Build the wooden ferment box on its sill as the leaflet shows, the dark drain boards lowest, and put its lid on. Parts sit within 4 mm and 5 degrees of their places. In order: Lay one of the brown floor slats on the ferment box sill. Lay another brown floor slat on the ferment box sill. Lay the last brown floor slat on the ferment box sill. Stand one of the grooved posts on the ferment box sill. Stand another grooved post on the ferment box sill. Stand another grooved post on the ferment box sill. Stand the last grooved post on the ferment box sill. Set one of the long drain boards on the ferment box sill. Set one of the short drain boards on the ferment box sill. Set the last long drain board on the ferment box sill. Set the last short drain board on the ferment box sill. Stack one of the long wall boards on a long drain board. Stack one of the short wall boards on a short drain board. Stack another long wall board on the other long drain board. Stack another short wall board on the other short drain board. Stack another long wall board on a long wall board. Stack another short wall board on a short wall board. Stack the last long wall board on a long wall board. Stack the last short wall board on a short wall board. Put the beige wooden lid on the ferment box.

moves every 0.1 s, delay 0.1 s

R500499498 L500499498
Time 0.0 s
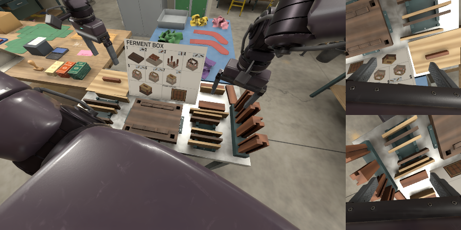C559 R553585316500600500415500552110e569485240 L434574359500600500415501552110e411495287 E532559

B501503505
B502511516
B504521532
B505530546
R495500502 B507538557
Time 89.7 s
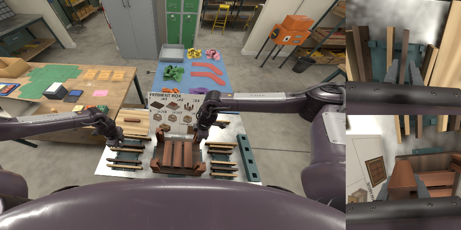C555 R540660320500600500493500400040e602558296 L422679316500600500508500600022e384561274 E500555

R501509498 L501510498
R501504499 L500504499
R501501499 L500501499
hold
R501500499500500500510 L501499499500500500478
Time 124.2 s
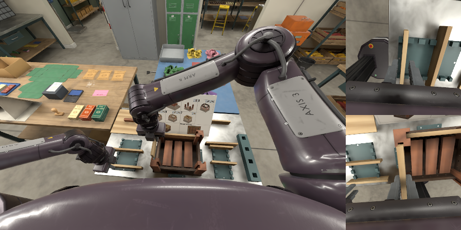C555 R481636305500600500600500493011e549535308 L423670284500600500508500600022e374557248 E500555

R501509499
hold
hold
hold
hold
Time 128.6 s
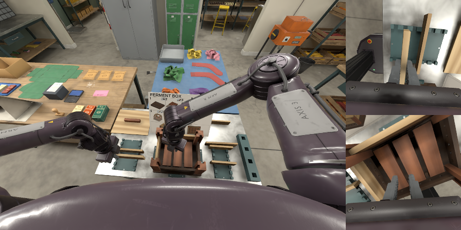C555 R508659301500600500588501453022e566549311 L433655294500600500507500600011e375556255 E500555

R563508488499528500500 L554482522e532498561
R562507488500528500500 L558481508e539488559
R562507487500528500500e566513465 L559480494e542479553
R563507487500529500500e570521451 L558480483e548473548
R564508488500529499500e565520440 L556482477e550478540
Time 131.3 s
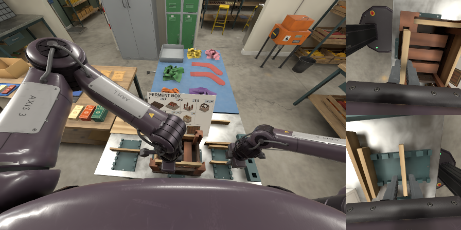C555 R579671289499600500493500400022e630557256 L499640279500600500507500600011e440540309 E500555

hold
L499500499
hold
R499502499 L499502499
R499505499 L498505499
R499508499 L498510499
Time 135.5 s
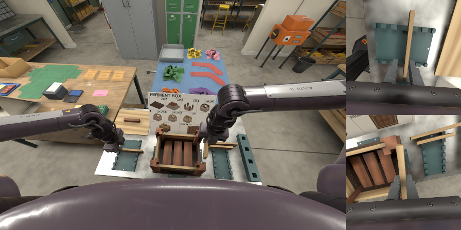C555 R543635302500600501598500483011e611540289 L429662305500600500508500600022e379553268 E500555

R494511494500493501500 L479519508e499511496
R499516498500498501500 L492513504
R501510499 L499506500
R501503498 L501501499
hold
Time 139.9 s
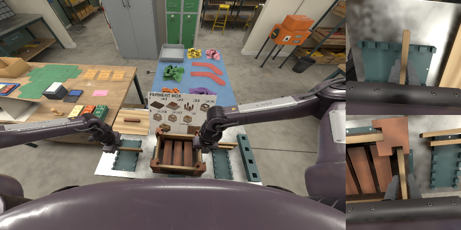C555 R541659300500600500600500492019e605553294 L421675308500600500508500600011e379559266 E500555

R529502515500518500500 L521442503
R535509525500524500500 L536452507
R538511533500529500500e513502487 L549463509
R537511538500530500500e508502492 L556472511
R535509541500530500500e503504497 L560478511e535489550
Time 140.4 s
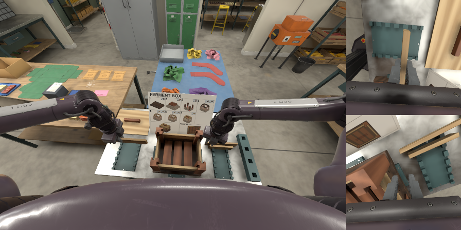C555 R557660312500600500589500455022e614552287 L436648311500600500508500600011e381551271 E500555

R533508542500530500500e499505502 L563483511e543483551
R531508542501530500500e494506507 L563487510e549486547
R530508543501530500500 L563491510e553485541
R530507545501530500500 L563493511e559488536
R530507545500530499500 L563494511e559489529
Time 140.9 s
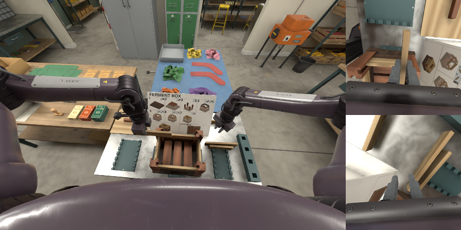C555 R575665336500600500549500413022e613554287 L470639317499600500508500600011e405543297 E500555

R529507543500529499500 L561495511e561490522
R526506539501526500500 L552497509e553495515
R521505532501522500500 L540499506e539502509
R512507519501514499500 L522504502e523506505
R504508507501506499500 L508509500e511508503
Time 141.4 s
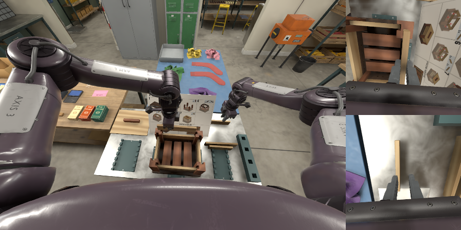C555 R589670359499600499499499400022e601561295 L500638323499600500508500600011e434539307 E500555

R500504501 L500507499e505504501
hold
hold
hold
hold
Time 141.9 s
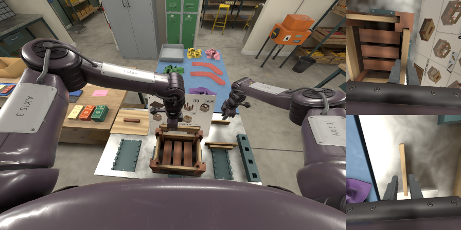C555 R591672361500600500493500400022e599563297 L503640324500600500508500600011e437540308 E500555

hold
hold
L499499499
hold
R498498498
hold
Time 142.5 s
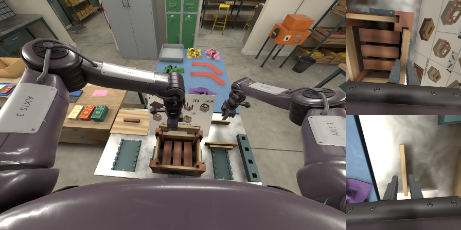C555 R591672361500600500493500400022e599564297 L503640324500600500508500600011e437540308 E500555

hold
hold
R498503498 L498502498
R498509498 L497506498
R499514498 L498512498
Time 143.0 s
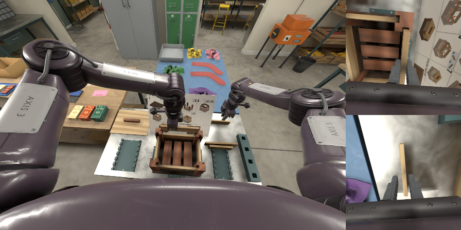C555 R591673361500600500493500400022e599564297 L503641324500600500508500600011e437541308 E500555

R499516498500501500500 L499517499
R499518498 L499522499
R499518498 L499523499
R499515498 L499518499
R499510498 L498512498
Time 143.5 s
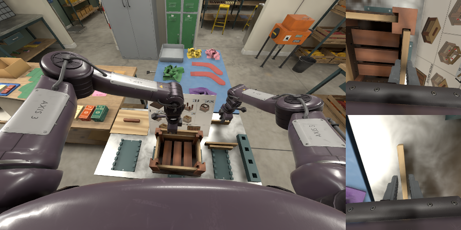C555 R591684361500600500492500400022e594571298 L503652324499600500508500600011e439547309 E500555

R499504498 L499505498
hold
hold
R500498498500500500478 L499500499500500499510
L499500499500500499508
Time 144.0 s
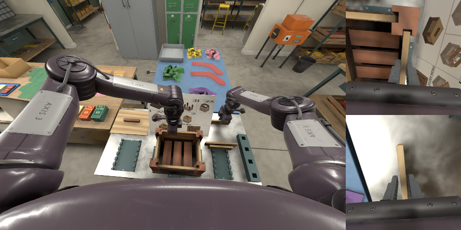C555 R591686361500600500492500400022e592573298 L503654323500600500508500600011e439549309 E500555

L499500499500500500500
hold
hold
hold
hold
hold
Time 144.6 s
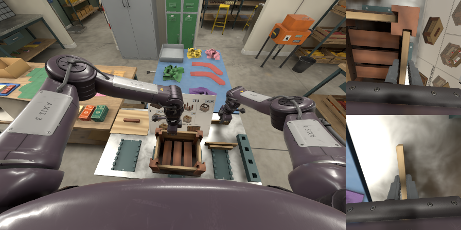C555 R591686361500600500493500400011e592573298 L503654324500600500508500600019e439549309 E500555

hold
hold
L497499499
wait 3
R499490498 L499491499
R499480498 L497481499
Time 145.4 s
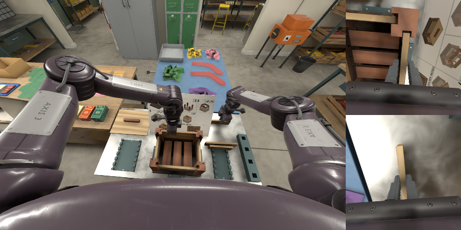C555 R591686361500600500493500400011e592573298 L502654324500600500508500600019e439549309 E500555

R499465498 L490476503
R498451497 L478478509e482483496
R498442498 L463488517
R499438498 L450499524500500500521
R498437498 L443505527
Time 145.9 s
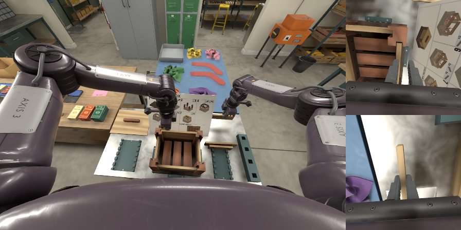C555 R590665361500600501492501400011e602560295 L493645329500600500508500600019e429542307 E500555

R498438499e505468497 L442507528
R498438498e501468498 L443510528
R496439496499498500500e497463498 L443512528
R488448491499495500500e495465498 L443516527
R476459487500491500500e494470498 L444518527
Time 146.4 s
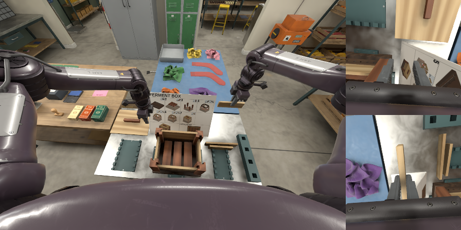C555 R590631361500600500494500400011e608541291 L462650344500600499508501600040e413543301 E500555

R462478480500485500500e495480498 L445522526e494520499
R451493474500480500500e494489502 L447524526e496527500
R446503472499479500500e492496506 L452525522e502527502
R445508472500478500500e488499510 L460524518e509523505
R446510471500478500500e485500512 L476520511e512519506
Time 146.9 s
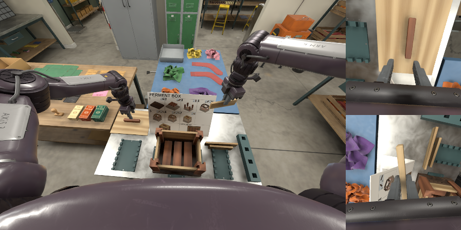C555 R569620350500600500524500403011e607531289 L433662359500600499508501600040e409553299 E500555

R446509470500478501500e482500514 L490514505
R446508471500478501500 L497507500
R447509471499478500500
R446509471500478500500
R446509471500478501500
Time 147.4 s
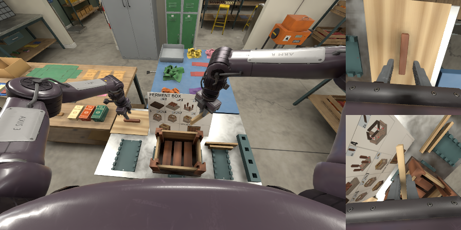C555 R538626334501600500562499422011e596531296 L425669363500600500508500600040e412559300 E500555

R446509471500478501500e461500517
R447509472500478501500
R447508471500478500500
R446508471500479500500
R447509472500479501500
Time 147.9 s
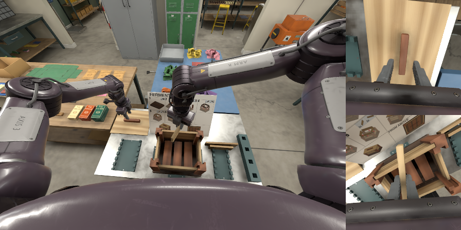C555 R508631318500600500589500455011e574532305 L426669363500600500508500600040e412558300 E500555

R449509473500479501500
R457508476500482501500e455505500
R467507481500486501500e463503497
R482509489500491501500
R494511495
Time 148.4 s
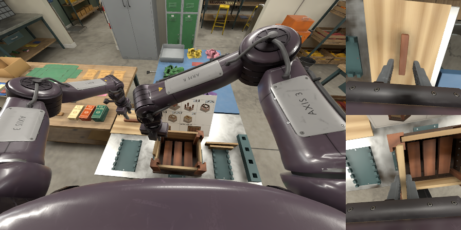C555 R482637305500600500599500490011e549534307 L426669363500600500508500600040e413558301 E500555

R500507498
R502502499500500500500
hold
hold
hold
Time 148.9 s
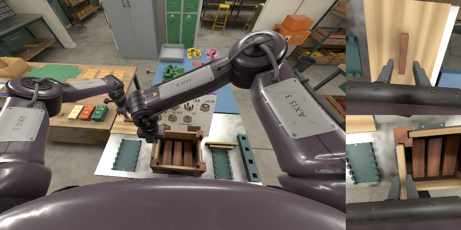C555 R480640304500600499600500493011e546536307 L426669363500600500508500600040e412558300 E500555

hold
hold
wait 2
R502500499 L502499498
R503500499 L503498498
L503498498
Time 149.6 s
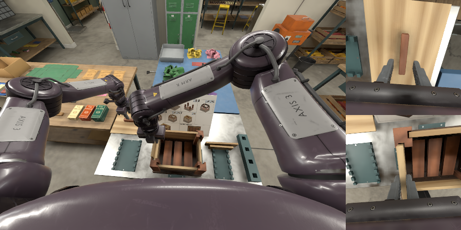C555 R480640304500600499600500493011e546536307 L426669363500600500508500600040e413558301 E500555

hold
hold
R501500499
R501502499
R501506499
R501512498501500500500
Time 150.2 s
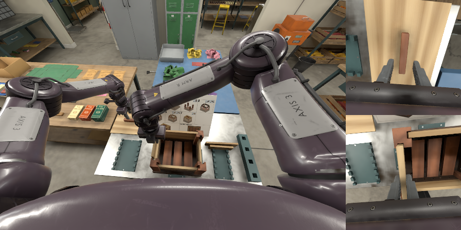C555 R481641304500600499600500493011e547537307 L427669363500600500508500600040e413558301 E500555

R501517498
R501521499
R501524499
R502519499
R501511499500500501510
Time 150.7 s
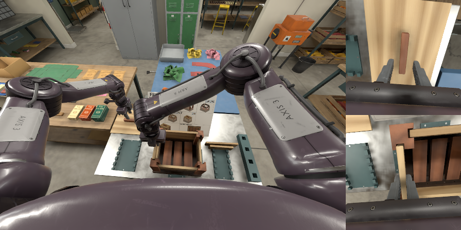C555 R481651304500600500600500493011e544543308 L427669363500600500508500600040e413558301 E500555

R501505499500500500508
hold
hold
hold
hold
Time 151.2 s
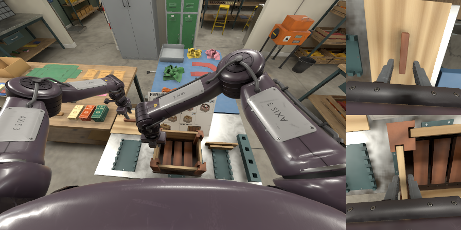C555 R481654304500600500600500493019e544545308 L427669363500600500508500600040e413558301 E500555

hold
hold
R501492498
R502484498
R509479499500503501500
R519479499500507500500
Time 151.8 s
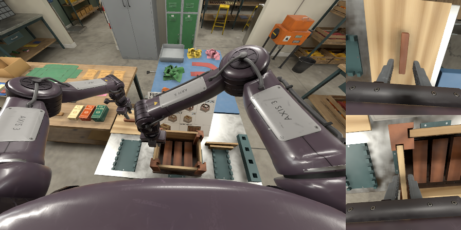C555 R481650304500600500600500492019e545543308 L427669363500600500508500600040e413558301 E500555

R534489499500512500500e529492502
R546502498500517500500e541499503
R554510498500520500500e547504501
R559513498500521500497
R560512498500522500500
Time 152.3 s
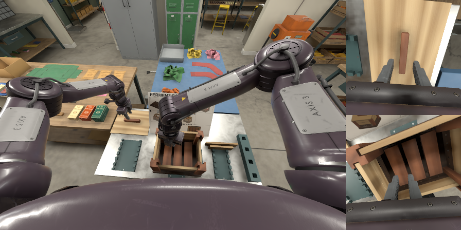C555 R504649304500600500593500463019e564541309 L427669363500600500508500600040e413558301 E500555

R560512498500522500500
R559512498500522500500
R559512498500522500500
R560513499500522499500e555515470
R559513501500522500500e554518463
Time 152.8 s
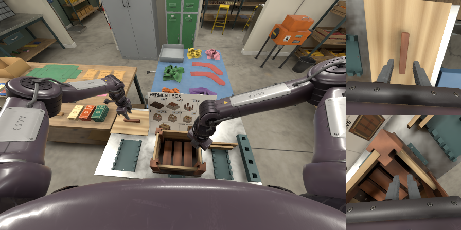C555 R537656304499600500569501428016e596545300 L426669363500600500508500600040e412558300 E500555

R559512504500522500500e549515458
R559512507500522500500e541515457 Le505502502
R558513510500523499500e532514460
R557513513500523499500e523508467
R556512516500522500500e515504474
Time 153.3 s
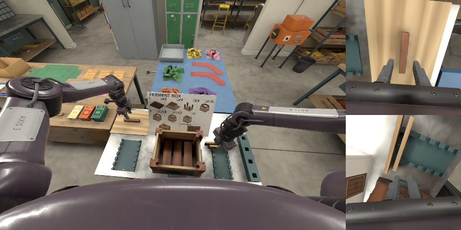C555 R569663308500600500532500405016e621553277 L426669363500600500508500600040e412558301 E500555

R554511518500521500500e508502484
R546510517500519499500
R535508515501515500500
R521509508500509500500
R508509503500504499500
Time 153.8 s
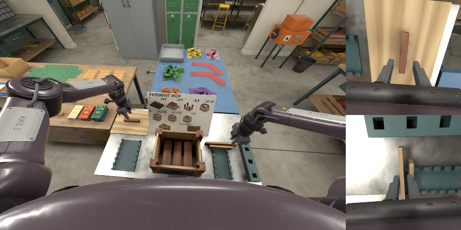C555 R594670317499600500497500400016e627555267 L426669363500600500508500600040e412558301 E500555

R501506501
hold
R499499499
hold
hold
hold
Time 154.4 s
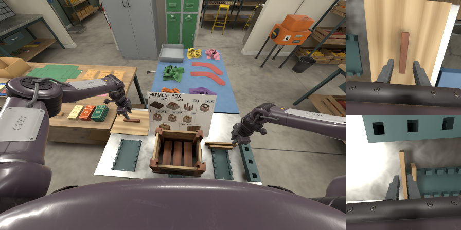C555 R595672318500600500496500400016e626556268 L426669363500600500508500600040e412558301 E500555

hold
R498499499
R497498499
hold
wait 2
R500506499
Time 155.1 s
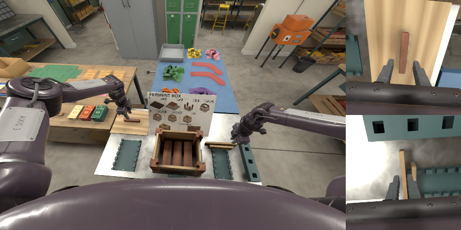C555 R595672318500600500496500400016e626556268 L426669363500600500508500600040e412558301 E500555

R500513500
R499522499501500501500e495513507
R499528499e493517509
R500524498
R500515500
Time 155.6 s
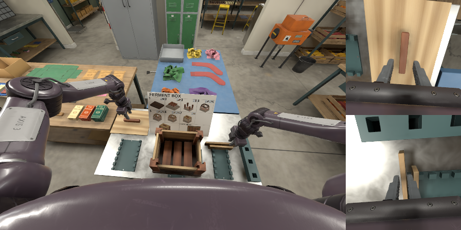C555 R595682318499600500496500400016e624561271 L426669363500600500508500600040e412558301 E500555

R500507499
hold
hold
R500499499500500500484
hold
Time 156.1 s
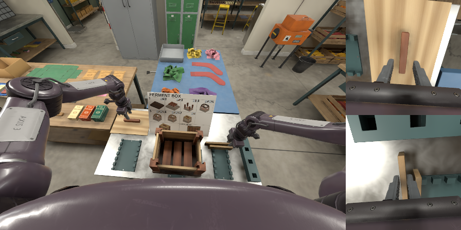C555 R595686318499600501496501400016e623563272 L426669363500600500508500600040e412558301 E500555

hold
R499499499
hold
hold
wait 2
R500491499
